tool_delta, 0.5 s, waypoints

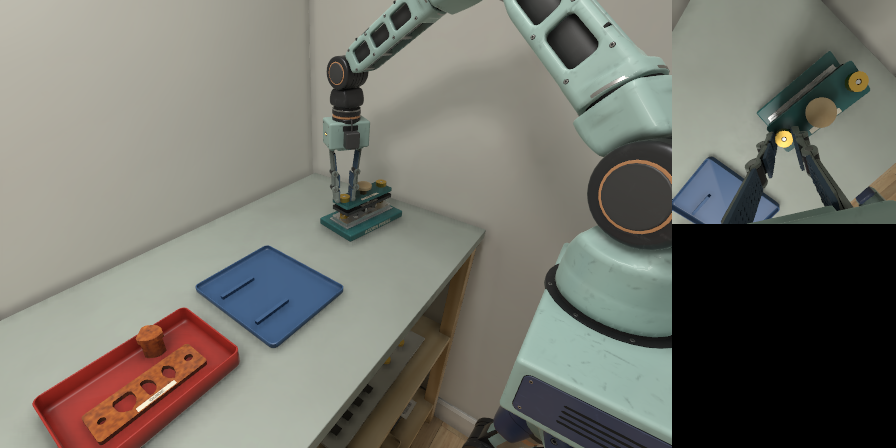R 26 406 824, 0 100 -1, 96 0 29, 26. Base. Camera 514, 1 52 86, 100 -1 0

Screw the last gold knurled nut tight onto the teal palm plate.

R498500495499500520474 B500500500
